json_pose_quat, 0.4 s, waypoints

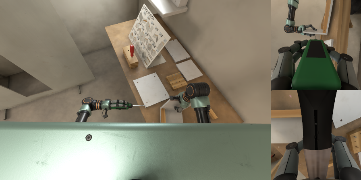R 326 -250 104, 1 9 -100, 100 -2 1, 5, tips 0 -11 144, 12 12 146, -12 12 146. L 322 65 100, -3 -100 0, 0 0 -100, 35, tips 0 26 145, 12 -27 146, -12 -26 146. Base. Camera 113 1 786, 42 0 -91, 1 -100 0
{"right": {"position": [0.326, -0.250, 0.104], "rotation": [0.029, -0.714, -0.698, -0.034], "gripper": 0.005, "thumb": [0.000, -0.011, 0.144], "index": [0.012, 0.012, 0.146], "middle": [-0.012, 0.012, 0.146]}, "left": {"position": [0.322, 0.065, 0.100], "rotation": [0.010, -0.010, -0.709, 0.705], "gripper": 0.035, "thumb": [0.000, 0.026, 0.145], "index": [0.012, -0.027, 0.146], "middle": [-0.012, -0.026, 0.146]}, "base": [0.000, 0.000, 0.000]}

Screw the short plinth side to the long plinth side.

{"right": {"position": [0.325, -0.238, 0.097], "rotation": [0.000, -0.713, -0.701, -0.005], "gripper": 0.000, "thumb": [0.000, 0.021, 0.123], "index": [0.012, -0.015, 0.132], "middle": [-0.012, -0.014, 0.132]}, "left": {"position": [0.322, 0.064, 0.101], "rotation": [0.010, -0.011, -0.709, 0.705], "gripper": 0.020, "thumb": [0.000, -0.017, 0.120], "index": [0.012, 0.007, 0.132], "middle": [-0.012, 0.008, 0.131]}}
